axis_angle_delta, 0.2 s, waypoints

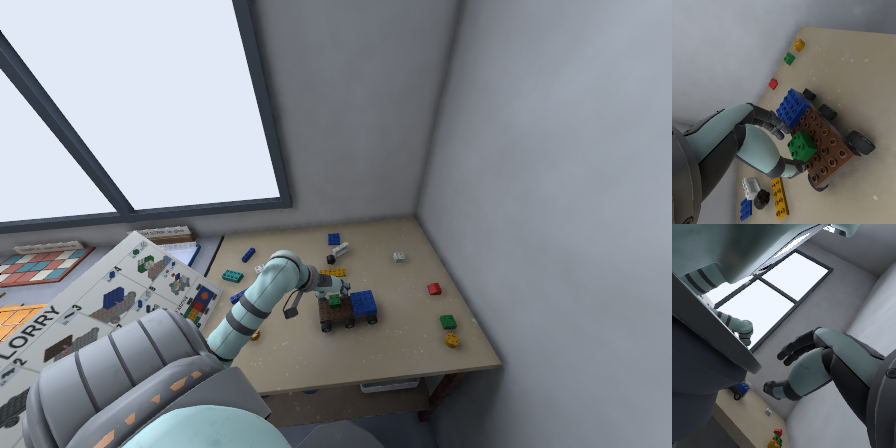R 197 -102 157, 29 82 -50, 17 47 87, 35, tips 13 16 104, 18 63 106, 4 64 105. L 356 318 74, 18 14 -97, -77 64 -5, 41, tips 13 -12 104, 20 -66 106, 5 -66 105. Base. Head 40 35. Camera 102 56 623, 58 53 -62, 64 -77 -5

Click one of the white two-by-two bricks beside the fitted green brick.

right position: 0.0 0.0 0.0; rotation: -0.70 0.72 -0.01 0.1; gripper: 3.5; thumb: 0.0 0.0 0.0; index: 0.0 0.0 0.0
left position: -0.6 3.6 1.0; rotation: -0.39 0.48 0.78 3.0; gripper: 4.2; thumb: 0.0 0.0 0.0; index: 0.0 0.0 0.0; middle: 0.0 0.0 0.0
base: 0.0 0.0 0.0
